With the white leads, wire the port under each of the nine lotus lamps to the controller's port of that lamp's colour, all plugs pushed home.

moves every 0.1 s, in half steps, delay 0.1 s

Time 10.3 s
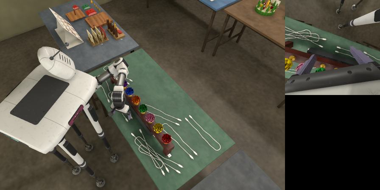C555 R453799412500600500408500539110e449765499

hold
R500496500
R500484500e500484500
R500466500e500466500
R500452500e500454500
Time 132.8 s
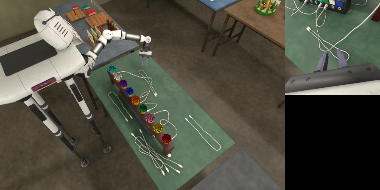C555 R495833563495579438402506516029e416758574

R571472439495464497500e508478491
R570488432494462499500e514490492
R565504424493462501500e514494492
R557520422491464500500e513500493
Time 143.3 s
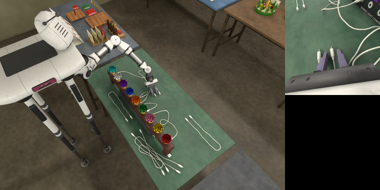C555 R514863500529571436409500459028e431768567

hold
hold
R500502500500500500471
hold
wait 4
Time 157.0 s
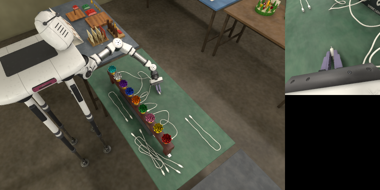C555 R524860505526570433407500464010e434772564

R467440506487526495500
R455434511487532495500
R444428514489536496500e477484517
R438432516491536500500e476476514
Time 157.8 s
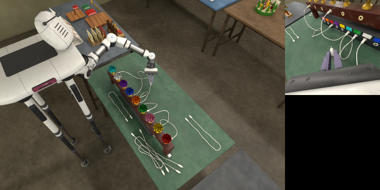C555 R503834510495559419400503508010e423766572

R425472527500538500500
R425480527503538499500e484472505
R426486525505538498500
R426492525505538498500
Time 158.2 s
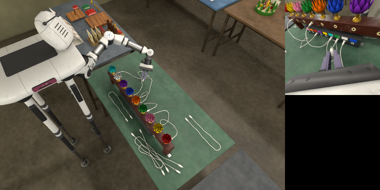C555 R487827516474558423406503534010e419762573

R426498525505536498500
R426504525506536497500e482474504
R426508525509536496500
R435512521509534496500
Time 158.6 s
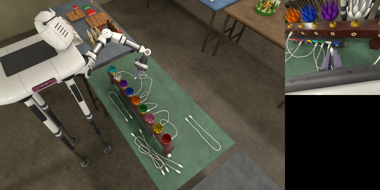C555 R469826522454563437421503561010e414755575

R445514517509532496500
R453516515510530494500
R457518510508526493500
R466520504505518496500
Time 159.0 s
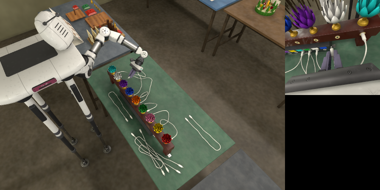C555 R458829525444568452435501576010e412753575

R473520499504510497500
R481514496
R489510496501502498500
R495506497
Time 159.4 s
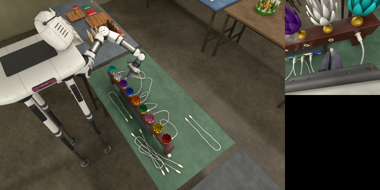C555 R451833525442571460443500582010e409752576

R497502498
hold
R500500500
hold
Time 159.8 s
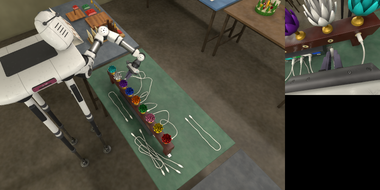C555 R451834524442571460443500582010e409752576

hold
R493496496500502500500e502488497
R488494493
R485494489501504498500
R486496492
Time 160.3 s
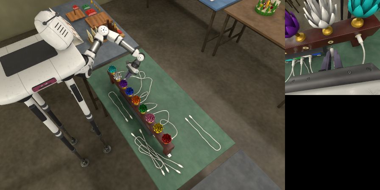C555 R450833524442571460444500583010e409751576

R488498493
R488500493
R489500491
R489500491
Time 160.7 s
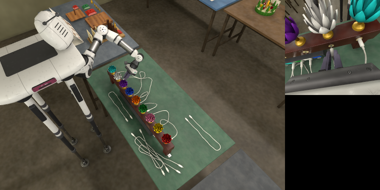C555 R447833522442572461445500584010e408750576

R486500492
R484500491
R482500487
R478500486
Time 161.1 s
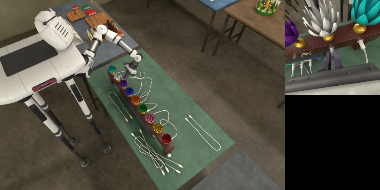C555 R446832521443572462445501583010e406749576

R478500486
R475500484
hold
hold
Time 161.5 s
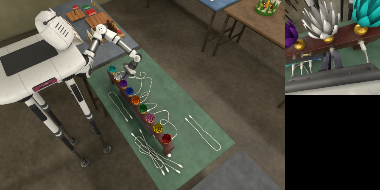C555 R444833520444574462445501583011e405748577

R484498491
R491498495
R498498499
R505498503
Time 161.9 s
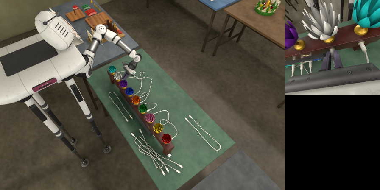C555 R444833520443573462445501583010e405749577

R507498504
hold
R506498506
hold
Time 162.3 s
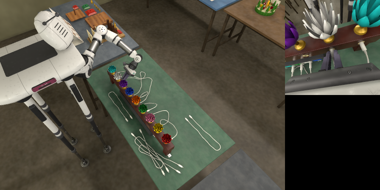C555 R444833520441571461445501584010e406750577

hold
R500500500500500500500
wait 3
R502500501500500500518
hold
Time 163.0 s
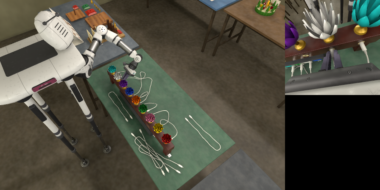C555 R444833520441571461445501584010e406750577

hold
hold
hold
hold
R503498502
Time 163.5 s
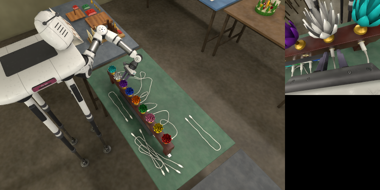C555 R444833520441571461445501584028e406750577

R509492508
R519484511
R527474513498500499500
R536460513495500497500
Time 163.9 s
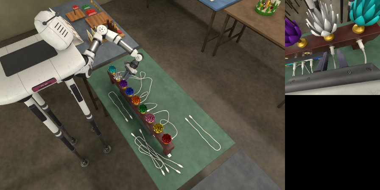C555 R448829522442571461445501584028e407750576

R549442511487500495500e508488493
R556426502479502493500
R555416483474506490500
R547416462472510489500
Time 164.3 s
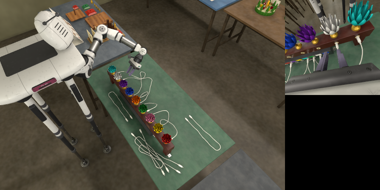C555 R458817523445569453446513583028e409748575

R533420441473514492500e527500488
R515428424476518493500e535494483
R499440412481522496500e537492479
R484454406485524498500e541496477
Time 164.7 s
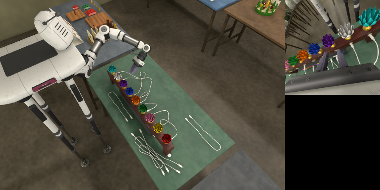C555 R464800510443563448457532585028e414748573

R474464403487526502500e548498472
R467472403492528502500e554496466
R464480404494530503500e556498462
R464486404495528502500e558502457
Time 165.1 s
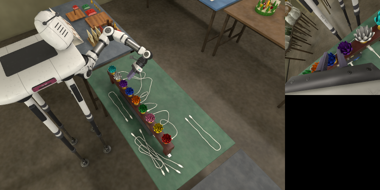C555 R459793489433559456475538589028e424747567

R464492402493526501500e559502453
R464494402494526499500e559500448
R464496404495526497500e561502440
R464498409495524497500e558504438
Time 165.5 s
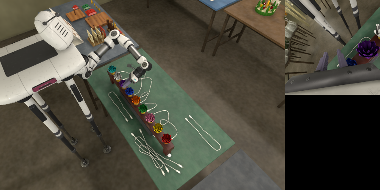C555 R451791467425558468494542591028e437747556

R467500415496522495500e550500439
R474500428497518494500e541496443
R480500441497514494500
R484500454497510496500
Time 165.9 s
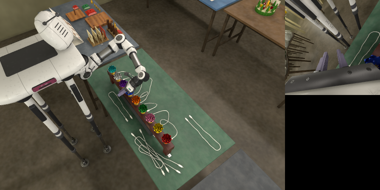C555 R445791449423560480511544589028e450747541

R490502469499506497500
R494502483499504497500
R497500494
hold
